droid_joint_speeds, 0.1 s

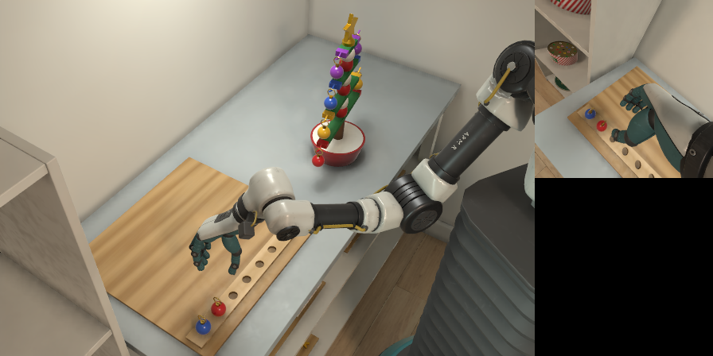R joints 28 3 84 -9 -76 41, 598 -277 154, 13 20 -97, 79 -61 -2, 49, tips 15 15 124, 22 79 126, 4 78 126, -12 79 121, -28 81 110. Torso joints 392. Base. Camera 766 386 1074, -28 -66 -70, -92 40 0

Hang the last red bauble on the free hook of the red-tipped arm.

[-0.12, -0.10, -0.30, -0.16, 0.44, 0.27, 0.48, 0.000, 0.000, 0.000, 0.000, 0.000, 0.000, 0.000, 0.000, 0.000, 0.000, 0.000, 0.000, 0.000, 0.000, 0.000, 0.000, 0.000, 0.000, 0.00]
